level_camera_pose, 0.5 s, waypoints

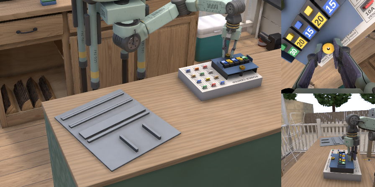R 456 1031 1876, 0 100 1, -92 0 39, 23. Base. Camera 2005, 1 56 83, 100 -2 0
R614758719500600501408500539023 B500500500

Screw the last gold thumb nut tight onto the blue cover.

R614758718500600500502500600000
